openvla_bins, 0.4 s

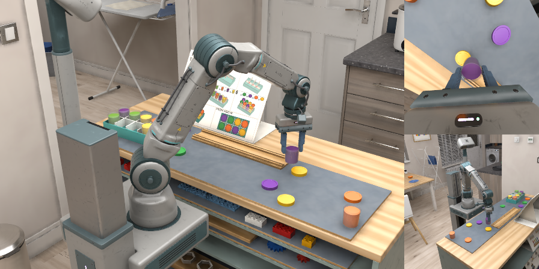R 299 46 1710, 2 90 43, -98 9 -15, 47. Base. Camera 910, -2 -90 -44

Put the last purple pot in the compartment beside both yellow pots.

59 108 157 128 128 128 80 128 128 128
